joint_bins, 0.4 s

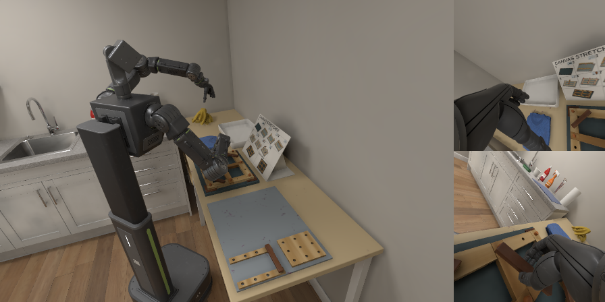R joints 11 33 -26 100 61 -69 -48, 433 -154 912, -1 0 -100, 32 95 0, 16, tips 13 25 104, 20 54 105, 5 54 105, -8 35 47, -18 35 43. L joints 123 1 -111 82 88 -69 83, 550 -91 1277, 0 0 -100, -100 0 0, 81, tips 13 10 103, 18 -89 104, 3 -90 105, -11 -90 102, -24 -88 86. Torso joints 885. Base. Camera -592 -925 1682, 73 48 -48, 50 -86 -8

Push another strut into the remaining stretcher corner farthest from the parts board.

187 99 75 65 151 131 92 4 128 128 128 128 128 128 128 128 128 128 128 128 128 128 128 128 128 128 128 128 128 128 255 128 128 128 128 128 128 128 128 128 128 128 128 128 128 128 128 128 128 128
